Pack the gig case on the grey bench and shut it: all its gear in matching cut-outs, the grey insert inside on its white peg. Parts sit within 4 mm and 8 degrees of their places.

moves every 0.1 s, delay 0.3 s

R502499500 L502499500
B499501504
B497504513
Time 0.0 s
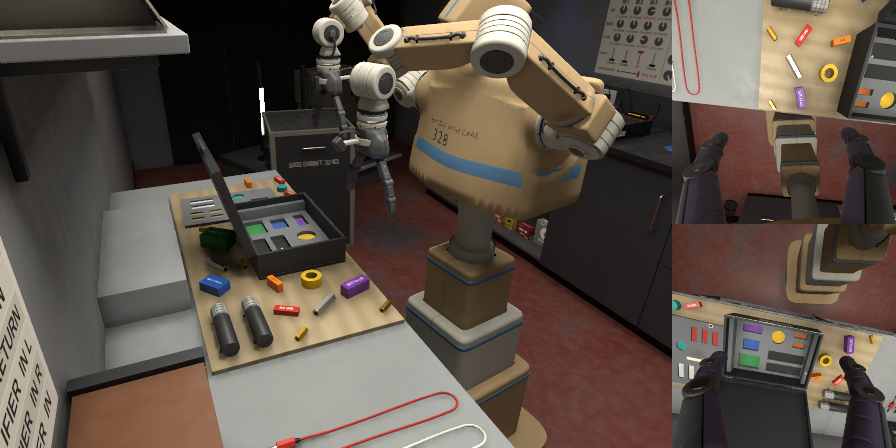C527 R501588565500600500552500415126t500426646i500574647e518512619 L523603483500600500448500585126t500575646i500426647e578525469

B494508526
B490512540
B487515552
B484518561
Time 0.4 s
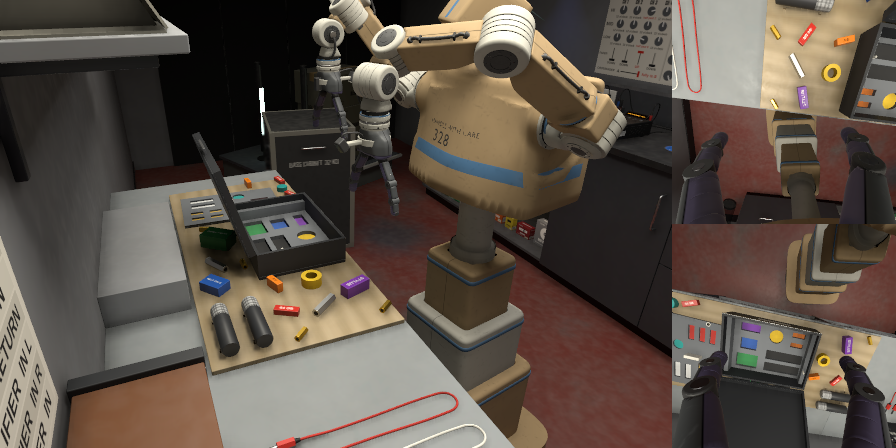C527 R502588561500600500555500416126t500426646i500574647e517512615 L527603480500600500445500584126t500575646i500426647e583525467

B482521570
B480522576
R502498500 B480522578
B480523579
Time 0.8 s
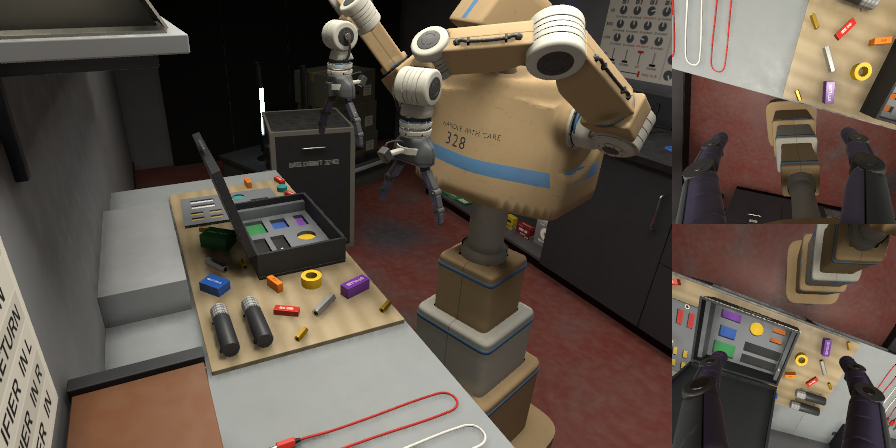C527 R511588540500600500569500427126t500426646i500574647e516512597 L550603465500600500431500573126t500575646i500426647e607525463

B480523577
B481521572
B483519566
B486516557
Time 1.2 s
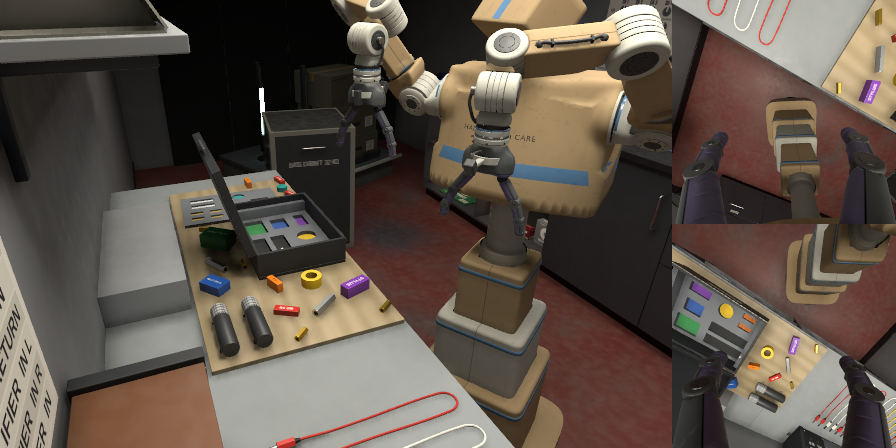C527 R527588517500600500583500444126t500426646i500574647e520512573 L582603453500600500417500556126t500575646i500426647e638525463

B489513545
B492510531
B495506518
hold
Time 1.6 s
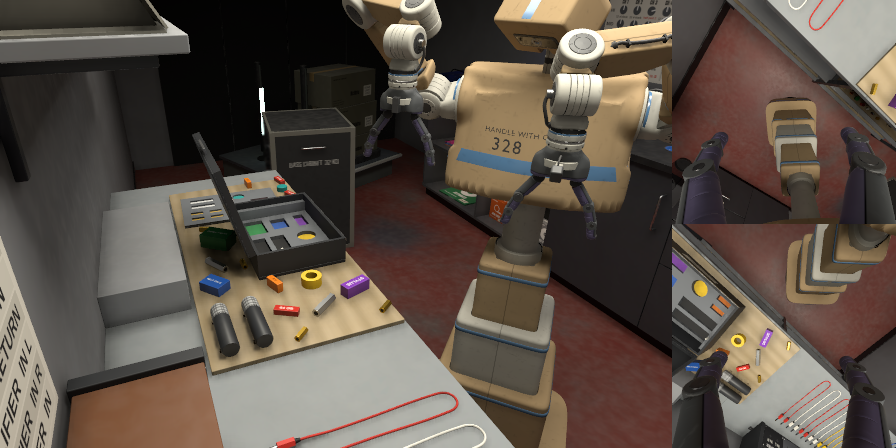C527 R543588503500600500591500459126t500426646i500574647e526512556 L608603448500600500409500541126t500575646i500426647e660525467

hold
hold
hold
hold
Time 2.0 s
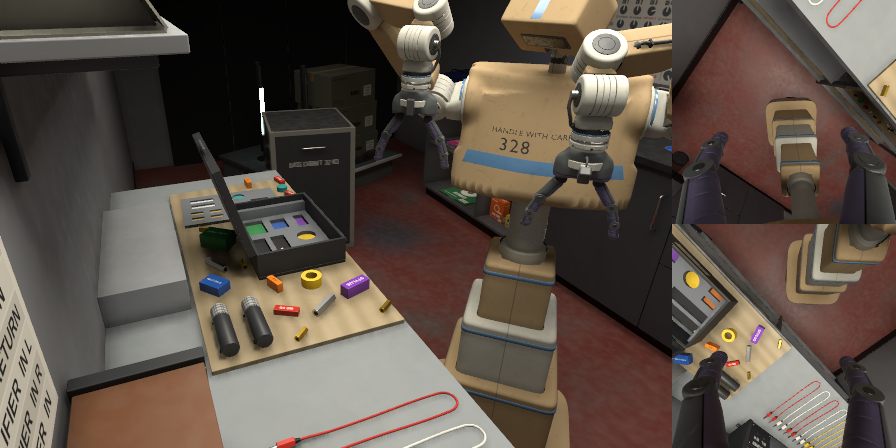C527 R546588500500600500593500462126t500426646i500574647e527512553 L612603448500600500407500538126t500575646i500426647e664526469

hold
hold
hold
hold
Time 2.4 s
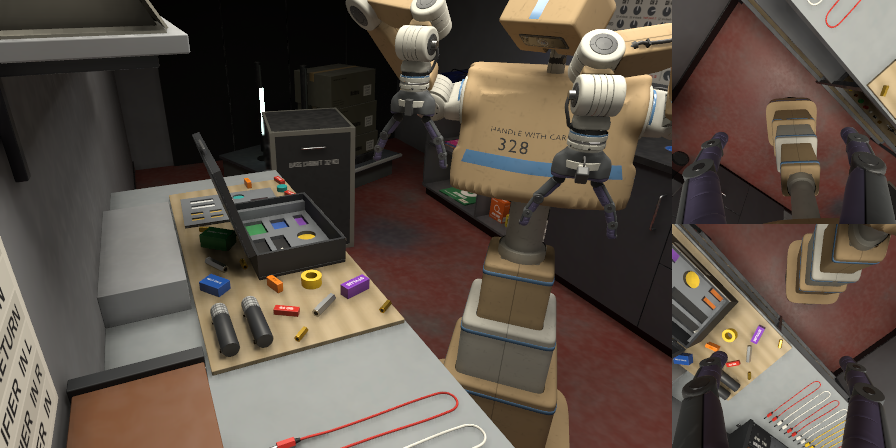C527 R546588500500600500593500462126t500426646i500574647e527512553 L612603448500600500408500538126t500575646i500426647e665525469

R502503501e492513491 L502503501e498505500
R502511501e484530484 L502512501e499513501
R501520501e484539484 L502521501e499520500
R501525500e492533489 L501524501e499523499
R502525501e497526494 L502524501e499523498
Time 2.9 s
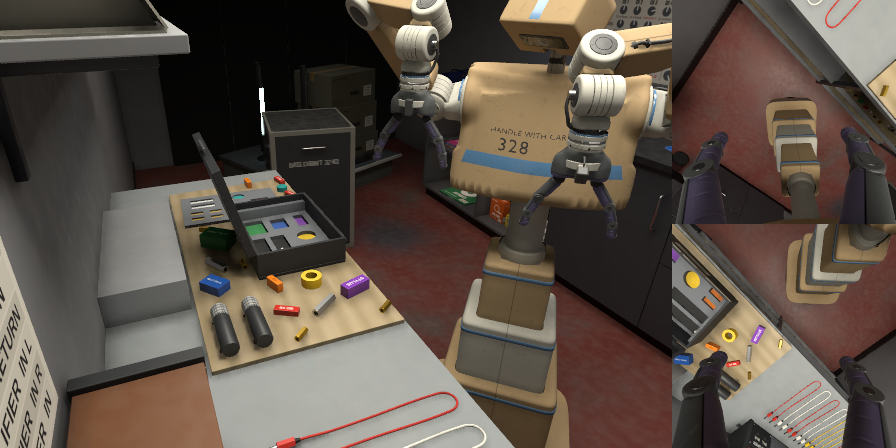C527 R546589500500600500593500462126t500426646i500574647e524518551 L612604448500600500408500538126t500575646i500426647e664528469

R503522501e499523497 L502522501e499522499
R503515501e502520499 L502515501e499519503
R502506501e503511500 L502506501e498511504
hold
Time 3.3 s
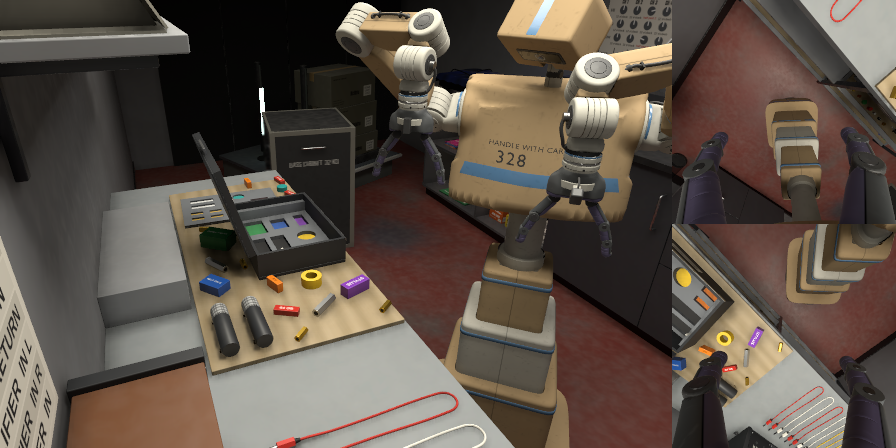C527 R546600500500600500592500462126t500426646i500574647e521530548 L612615448500600500407500538126t500575646i500426647e665537468

hold
hold
hold
hold
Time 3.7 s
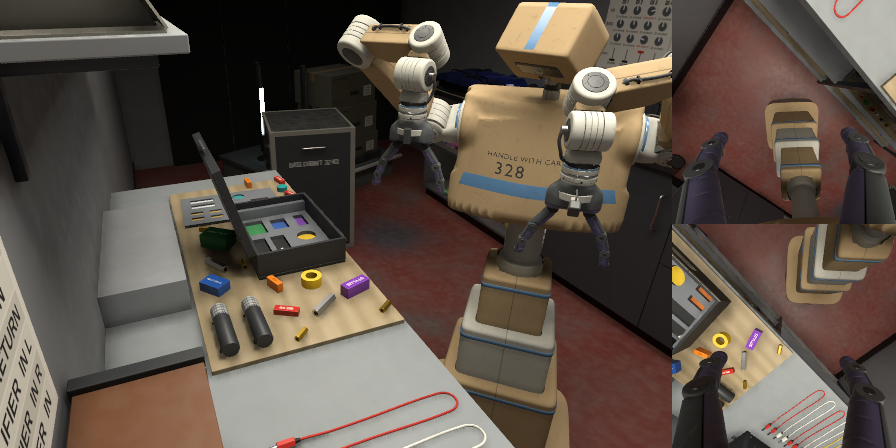C527 R546603500500600500593500462126t500426646i500574647e522532549 L612617448500600500408500538126t500575646i500426647e665539469

R502499501
R504501501500498498500
R506503500500497496500
R508506499500495494500e490513494
R509508499500494492500e486518492
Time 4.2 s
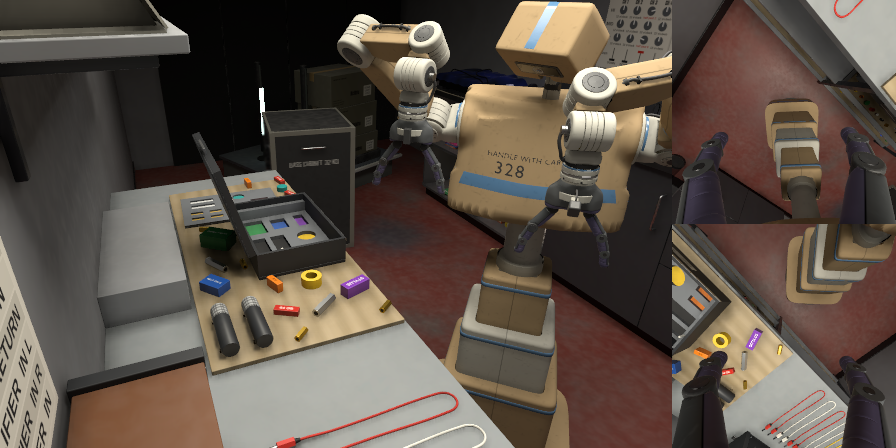C527 R546603500501600500593499463126t500426646i500574647e521533549 L612618448500600500408500538126t500575646i500426647e665539469

R511509498500493489500e484521493
R512510498500492487500e483524495
R513511499499492486500e481529496
R513511499497492484500e479533499
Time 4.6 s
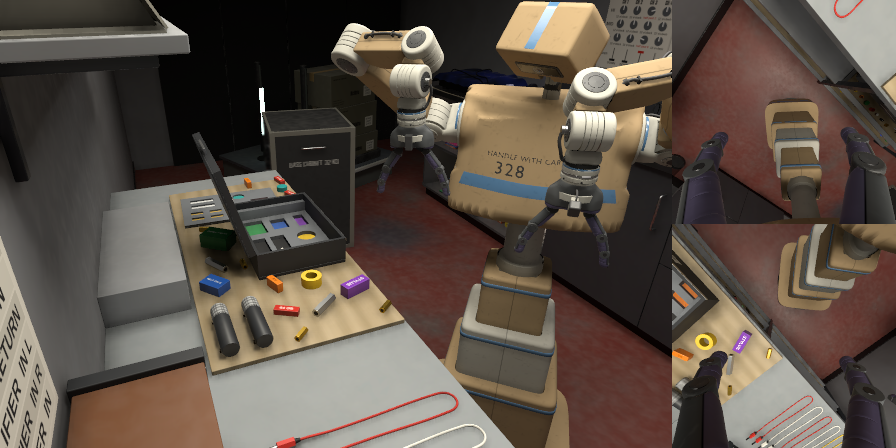C527 R550606499513599501595488471126t500426646i500574647e516539547 L612618448500600500408500538126t500575646i500426647e665539469

R511511500496492483500e478536502
R508511500496493482500e479538505
R505511500495495481500e479542510
R502510501493497482500e481543515
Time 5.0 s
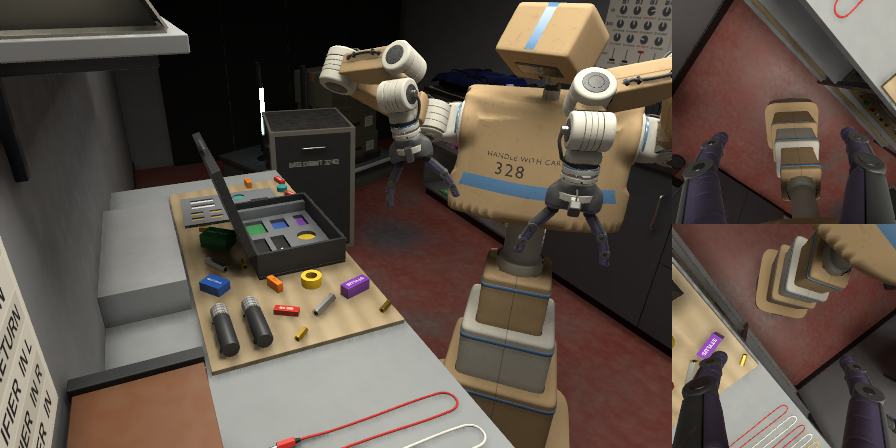C527 R555611499534594501593467483126t500426646i500574647e508552547 L612618448500600500408500538126t500575646i500426647e665539469

R497510502492499483500e483542521
R491511504491501484500e486540528
R484512506490503486500e490539533
R478513508490505489500e493533537
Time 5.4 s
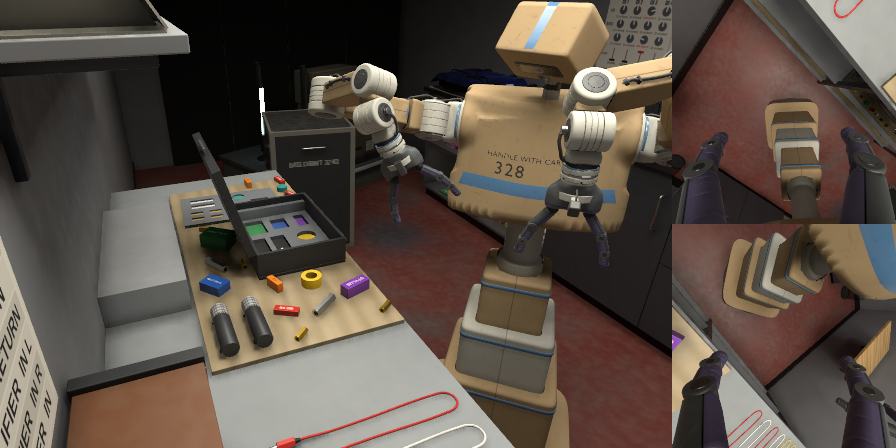C527 R556615498555584496583445491126t500426646i500574647e501565551 L612618448500600500408500538126t500575646i500426647e665539469

R473513512490507493500e496525542
R469513515491508497500e501516543
R465513519492508501500e504508542
R461512523493508504500e505500542
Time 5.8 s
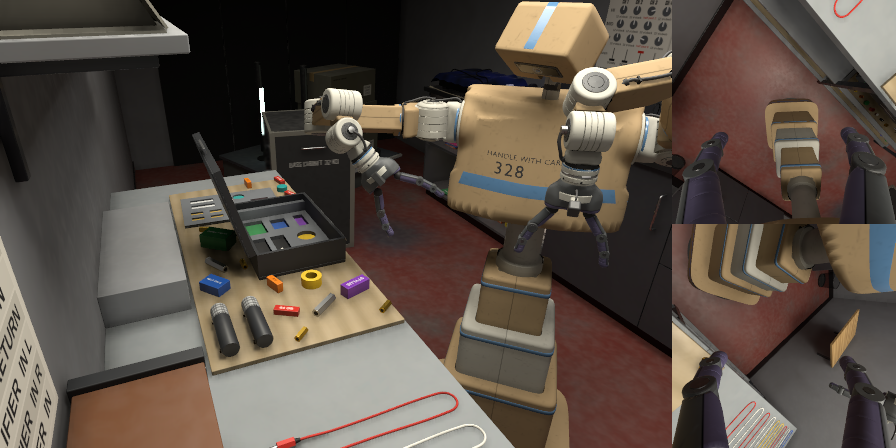C527 R546621501569570480570429496126t500426646i500574647e497583570 L612618448500600500408500538126t500575646i500426647e665539469

R460509527494507508500
R461506529496505512500e510484537
R462503530498503516500e512474530
R463499530500500518500e512466522
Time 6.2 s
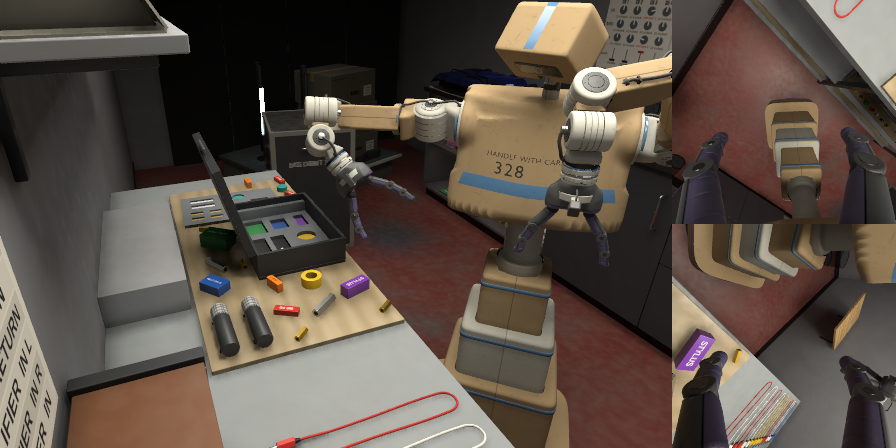C527 R530627510563570465573432496126t500426646i500574647e499583588 L612618448500600500408500538126t500575646i500426647e665539469

R467495528502497519500e511466514
R470491525503494520500e512462507
R476489520504491520500e512460499
R480487514505488520500e511459491
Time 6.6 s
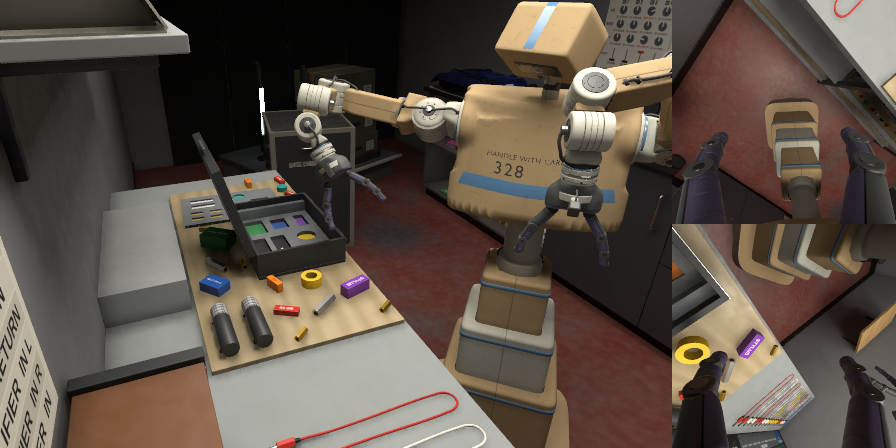C527 R513627522544582463587452496126t500426646i500574647e505570599 L612618448500600500408500538126t500575646i500426647e665539469

R484486508506487518500e510461483
R488486503507485517500
R493488498507483515500
R497490494507482513500
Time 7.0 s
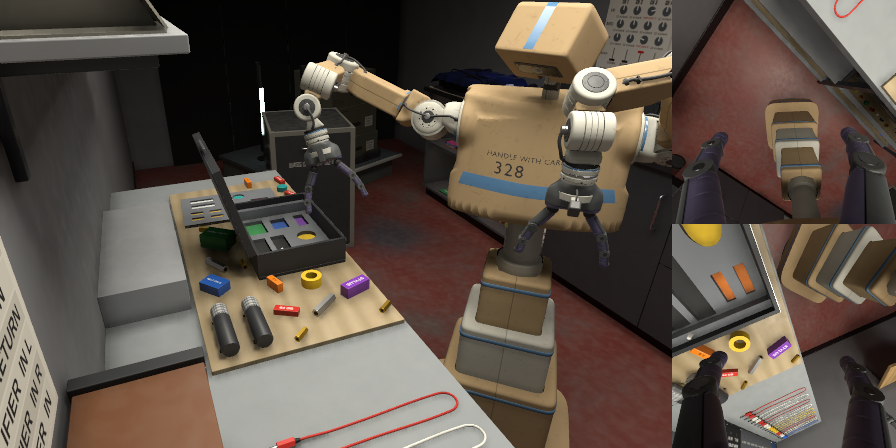C527 R504624528527592473596474507126t500426646i500574647e509557598 L612618448500600500408500538126t500575646i500426647e665539469

R500492491507483511500
R503494489507484509500e505481469
R505496489506484507500e503487471
R506498490505486505500
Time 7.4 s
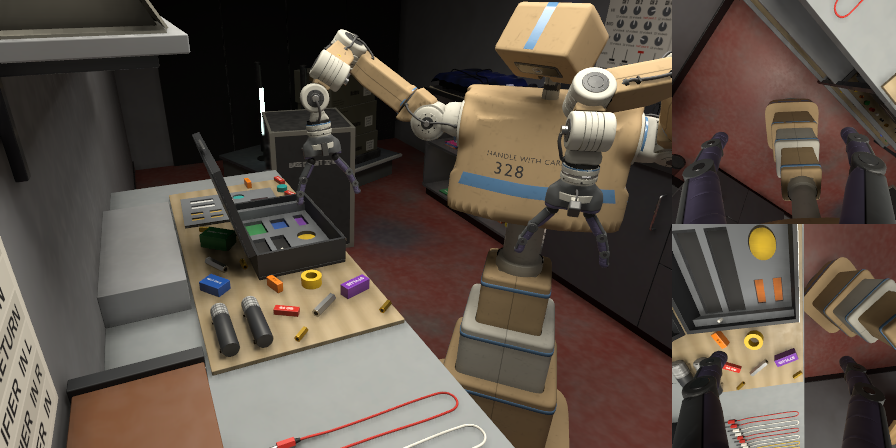C527 R500619526510599489595494532126t500426646i500574647e514540585 L612618448500600500408500538126t500575646i500426647e665539469

R506499491504488504500
R506500492503490503500
R506500494502492502500
R505500496502495501500
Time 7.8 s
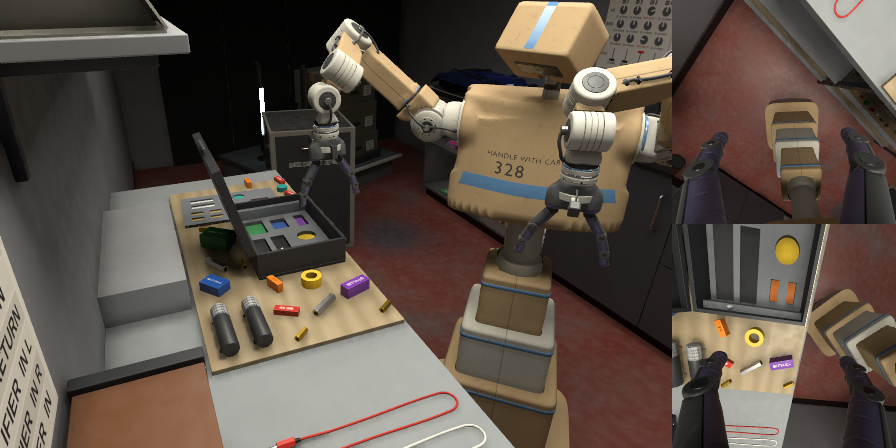C527 R502619522503600499586498550126t500426646i500574647e516535575 L612618448500600500408500538126t500575646i500426647e665539469

R503499499501498501500
hold
hold
hold
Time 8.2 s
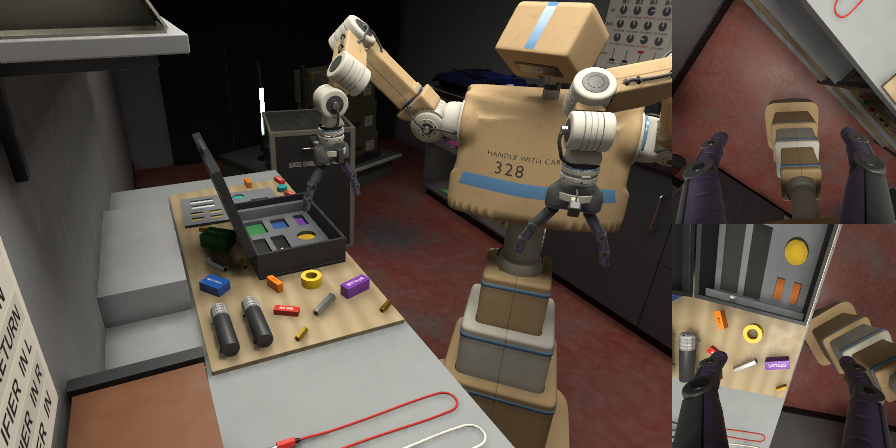C527 R503620519501600503582498557126t500426646i500574647e517534570 L612618448500600500408500538126t500575646i500426647e665539469

hold
R503497501
hold
hold
hold
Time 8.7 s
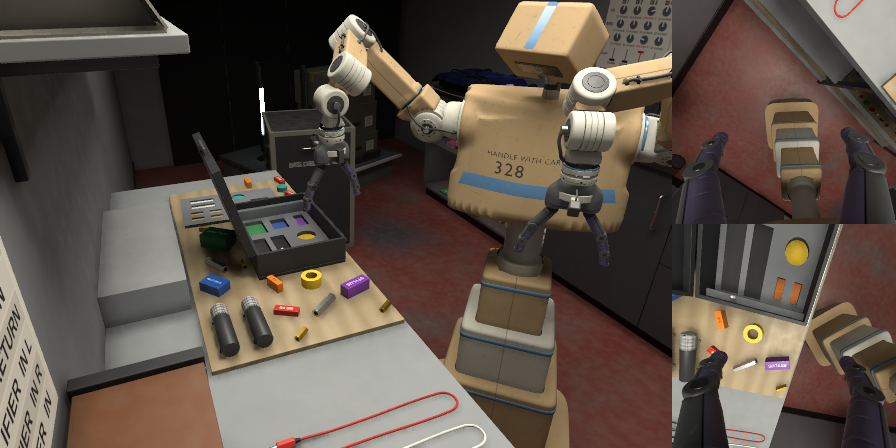C527 R503620519501600502582498557126t500426646i500574647e517534571 L612618448500600500408500538126t500575646i500426647e665539469

R499505498t500507500i500493500
R495514494t500512500i500488500
R490526489499502500500t500511500i500489500
R486535485499503500500t500509499i500490499
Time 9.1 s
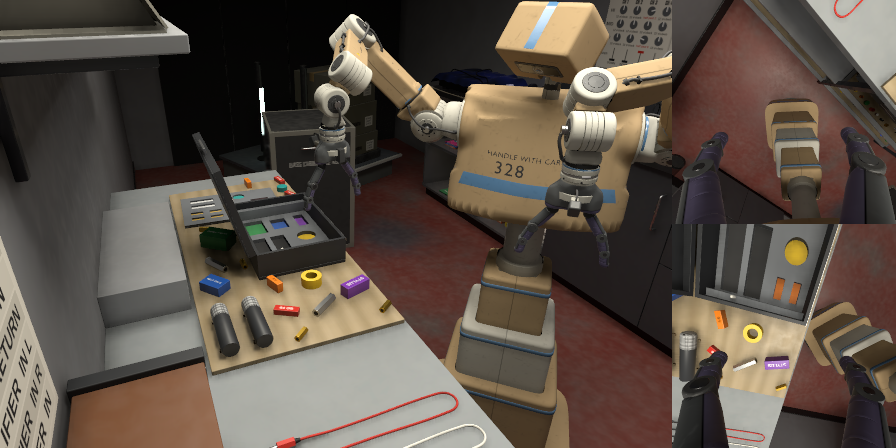C527 R504619520501600502582498557126t500426646i500574647e517533571 L612618448500600500408500538126t500575646i500426647e665539469

R483542482499503501500t500507500i500489500
R481545480498503501500t500506500i500489500
R483542482498503501500t500506500i500488500
R485536485498503501500t500506500i500489500
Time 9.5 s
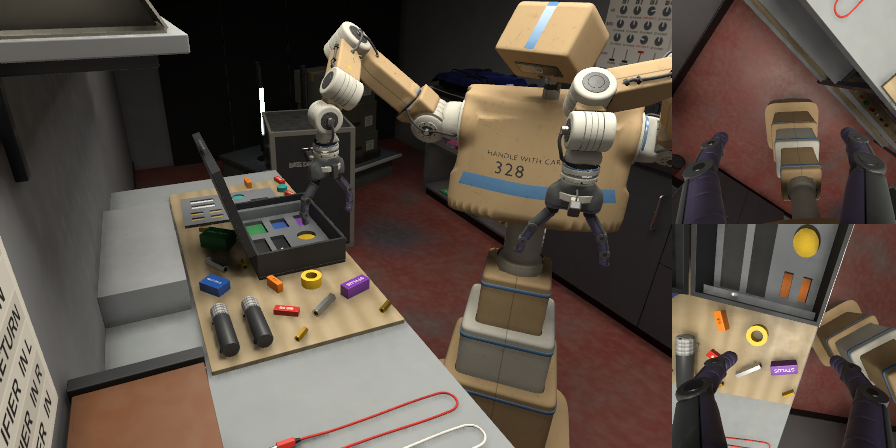C527 R498632514501600502584498555103t500439646i500559647e511541561 L612618448500600500408500538126t500575646i500426647e665539469

R490525489t500507500i500490500
R494516493t500507500i500495500
R498507497t500508500i500496500
Rt500508500i500498500
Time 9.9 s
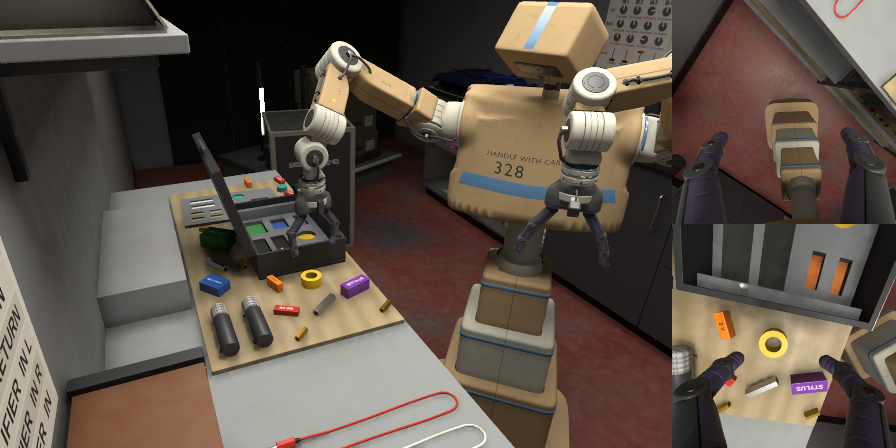C527 R491649507501600501586498551082t500447646i500546647e508550551 L612618448500600500408500538126t500575646i500426647e665539469

R501499500t500502500i500490499
Ri500499500
Rt500504500i500495500
R502498501t500503500i500504500
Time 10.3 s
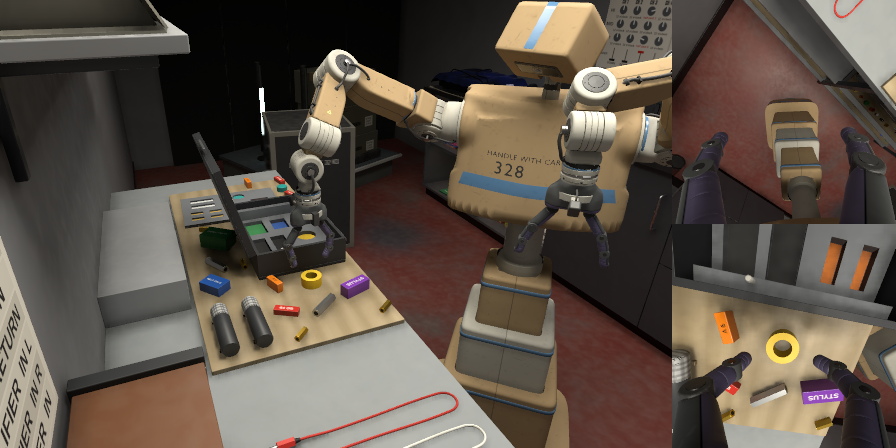C527 R489653505501600500586499551068t500456646i500541647e507551550 L612618448500600500408500538126t500575646i500426647e665539469

R502499501
R502507499
R502516497
R502522497
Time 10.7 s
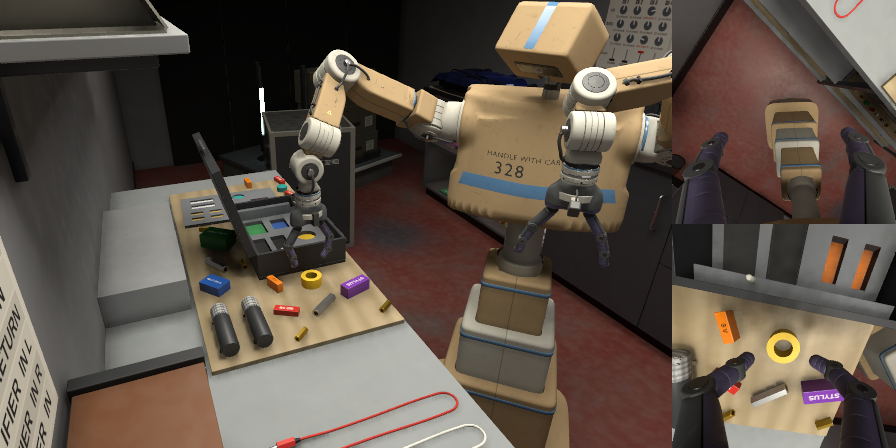C527 R489653505500600500586500551062t500459646i500537647e507551550 L612618448500600500408500538126t500575646i500426647e665539469

R501523498499500501500
R501517500
R502510501
hold
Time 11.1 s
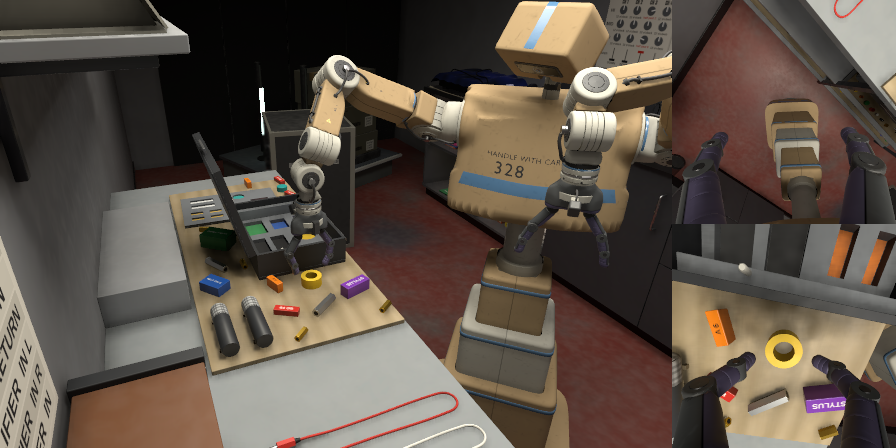C527 R490660504501600500586499551065t500459646i500540646e506556546 L612618448500600500408500538126t500575646i500426647e665539469

hold
hold
Rt500512500i500489500
Rt500504500i500494500
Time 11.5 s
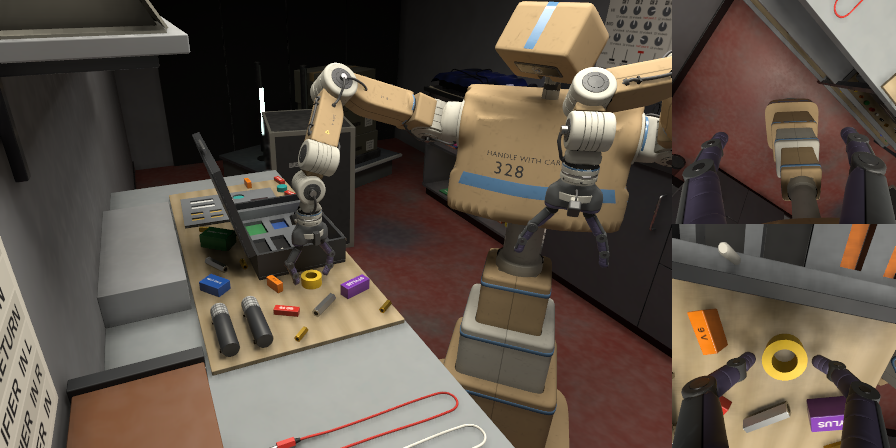C527 R490665504500600500586500551065t500459646i500540646e505558546 L612618448500600500408500538126t500575646i500426647e665539469

Rt500503500i500496500
Rt500505500i500495500
Rt500505500
Rt500505500
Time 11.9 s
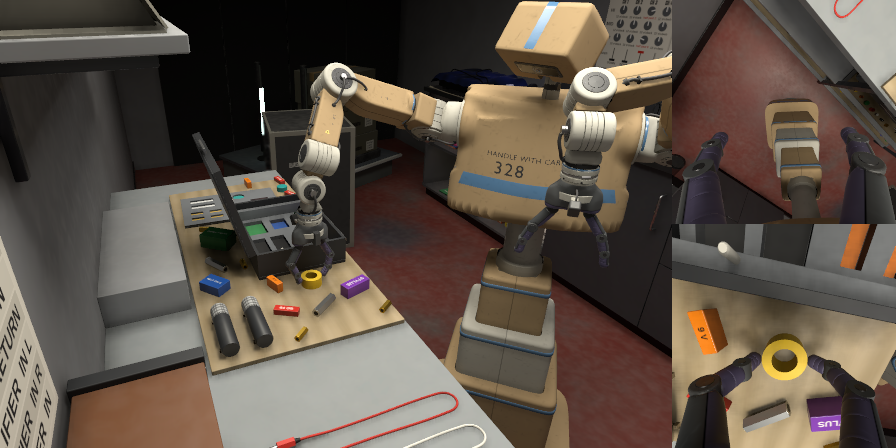C527 R490665504500600499586500551052t500465646i500534646e505558546 L612618448500600500408500538126t500575646i500426647e665539469

Rt500504499i500493499
Rt500510497i500485496
Rt500516495i500476493
Rt500515496i500477494
R501493501t500516496i500477494
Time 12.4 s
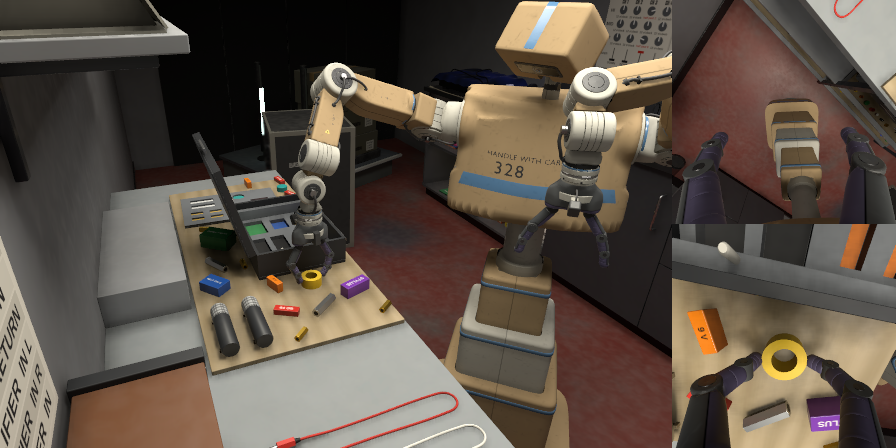C527 R490665504500600499586500551048t500468646i500532647e505558546 L612618448500600500408500538126t500575646i500426647e665539469

R501484501t500515496
R501471504500504500500
R502457509501510500500e504481516
R502452519501517499500t500514497i500478495e503481526
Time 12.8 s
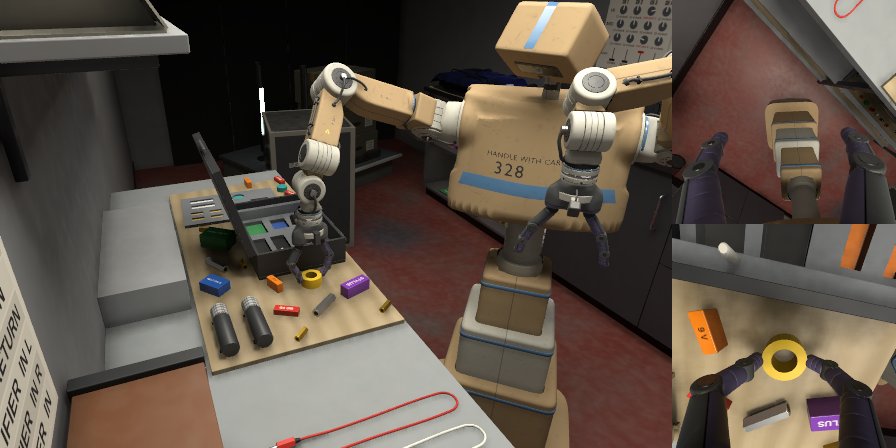C527 R489664504500600499586500551046t500469646i500531646e505558546 L612618448500600500408500538126t500575646i500426647e665539469

R500455531501524499500e501484536
R497468544501530499500
R494483555501534499500i500479495
R492498561501534499500t500513497i500480495
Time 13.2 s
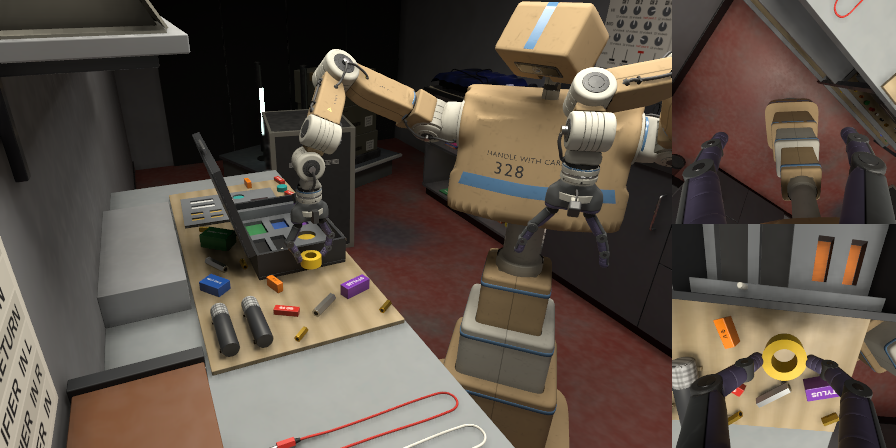C527 R490649507500600500592500540046t500469646i500531646e507550554 L612618448500600500408500538126t500575646i500426647e665539469

R492507562501533500500i500481495e499515551
R493513563501534500500t500512497e505510547
R494516562501534500500i500482495e511504541
R495518555501530501500e511503533
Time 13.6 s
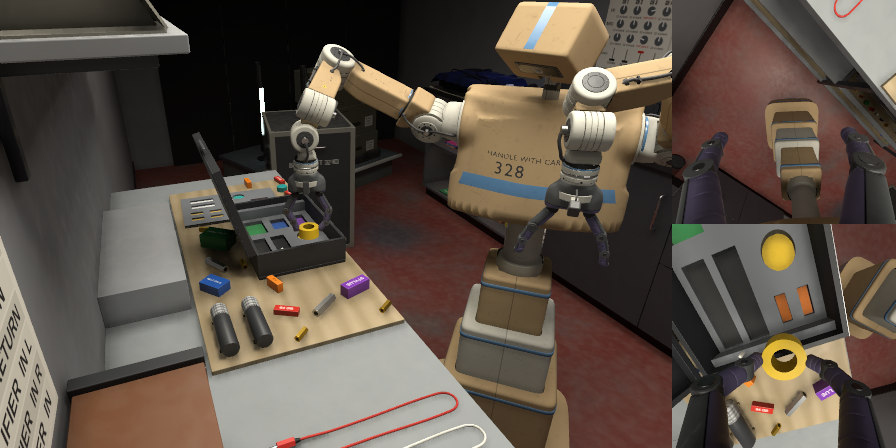C527 R487641528501600499600499496046t500469646i500531647e505552577 L612618448500600500408500538126t500575646i500426647e665539469

R496518545502525501500
R498516529502516501500
R500515514501508500500
R501510504
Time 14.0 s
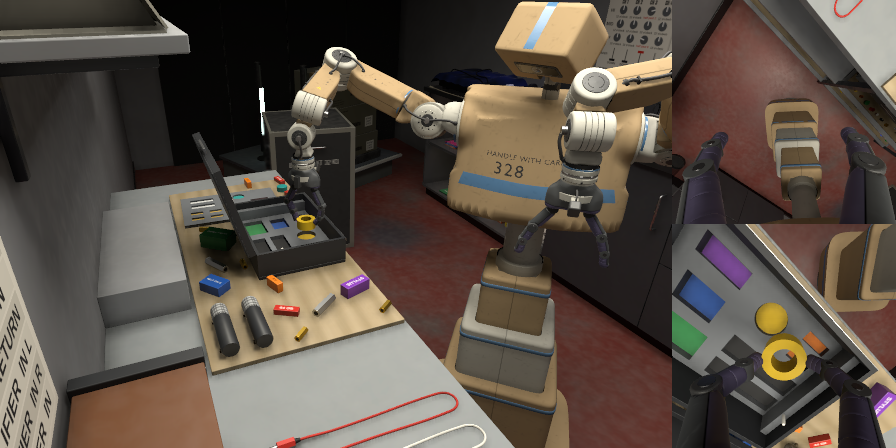C527 R484649552501600498588498452046t500469646i500531647e509555596 L612618448500600500408500538126t500575646i500426647e665539469

R501504501
R501500501
hold
hold
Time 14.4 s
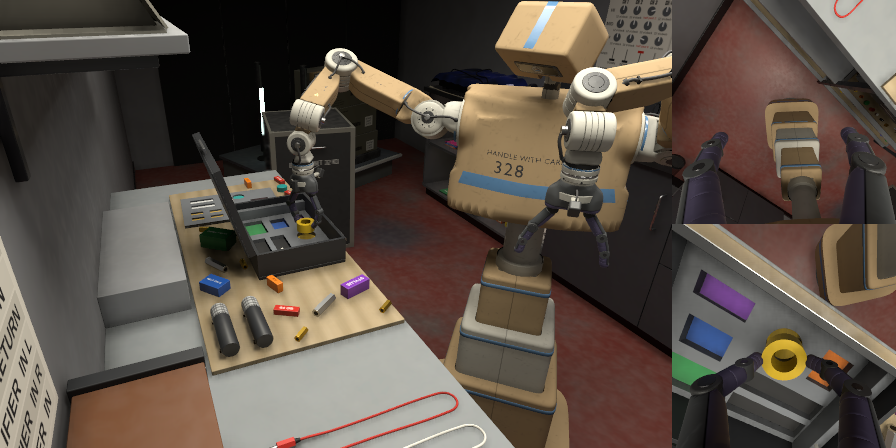C527 R483655560501600499579499439046t500469646i500531647e509557599 L612618448500600500408500538126t500575646i500426647e665539469

hold
R502503500500500501500
R503508500
R503509500
R502508501
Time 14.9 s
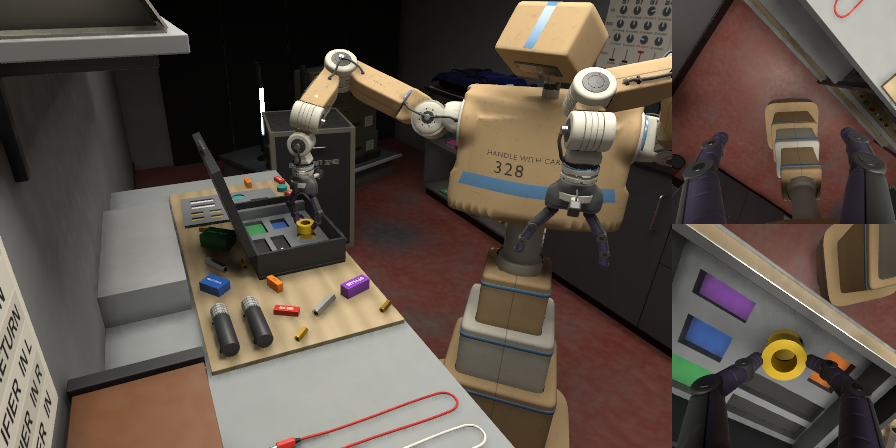C527 R483656560500600500579500439046t500469646i500531647e509557599 L612618448500600500408500538126t500575646i500426647e665539469

R502507501
R501507501
R501505501
hold
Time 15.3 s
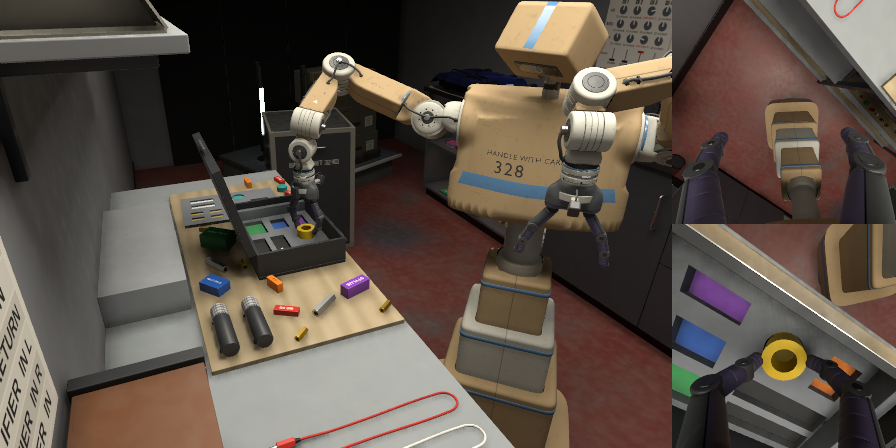C527 R483660560500600500579500439046t500469646i500531647e508559598 L612618448500600500408500538126t500575646i500426647e665539469

R502499500
hold
hold
hold
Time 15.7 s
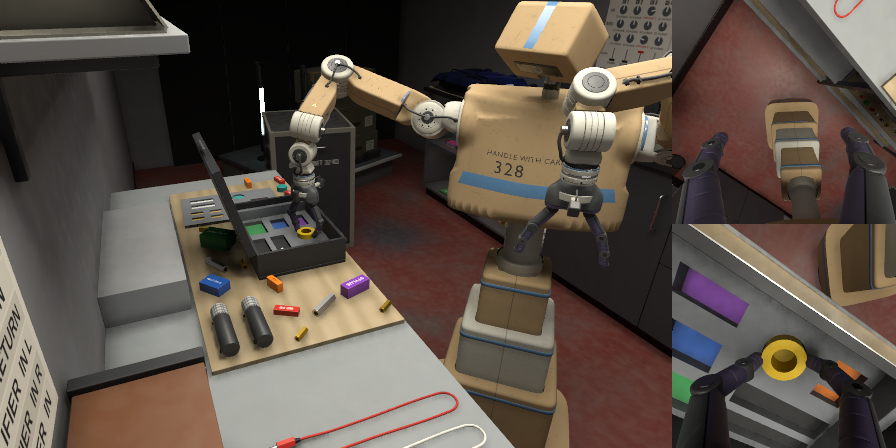C527 R483662560500600500579500439046t500469646i500531646e507560598 L612618448500600500408500538126t500575646i500426647e665539469

R501499501t500506499i500490498
Rt500499500i500499500
Rt500498500i500502500
R501497501t500496500i500504500
R501491501t500490500i500510500
R502483500t500481500i500521500
R503478495500497500500t500484500i500516500
R505477487500493500500t500491500
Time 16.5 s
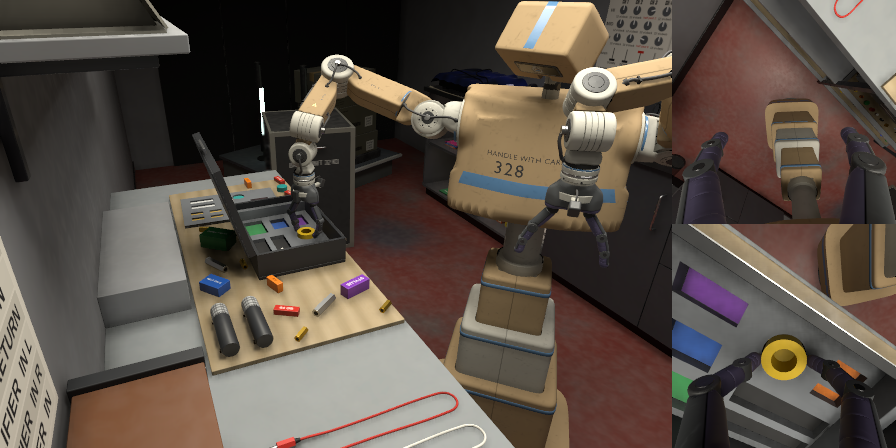C527 R483661560500600500579500439055t500464646i500536647e508560598 L612618448500600500408500538126t500575646i500426647e665539469

R509477473500485499500
R514477461500478499500
R519479454500473499500e490498470
R524482451500471500500e493488462
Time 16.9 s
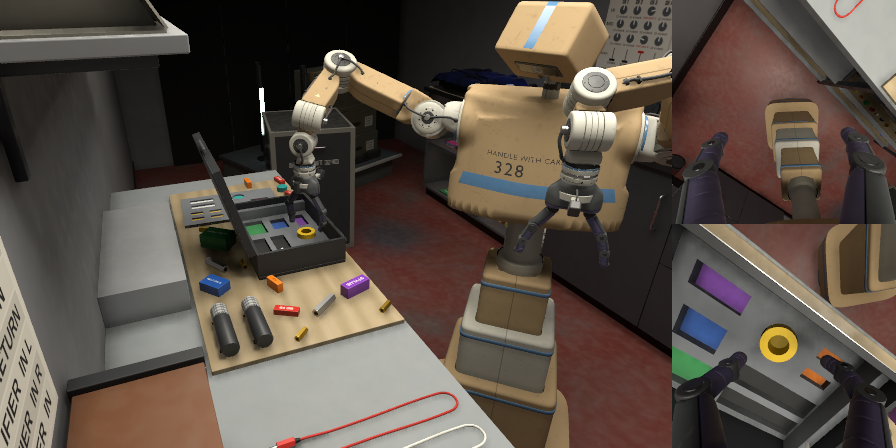C527 R485652553500600499586500448086t500448646i500551647e508557596 L612618448500600500408500538126t500575646i500426647e665539469

R529487450500469500500e497481455
R531492449499468500500
R532498448499468500500
R532502449499468500500
